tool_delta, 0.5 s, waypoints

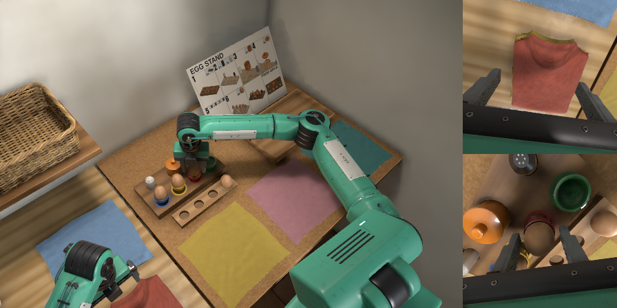R -121 985 712, 0 100 1, 100 0 -2, 56. L -280 901 268, 0 100 -1, 72 0 69, 110. Base. Camera 1070, 1 79 62, 100 -1 0

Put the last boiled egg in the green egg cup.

R498515448500500500500 L500500500
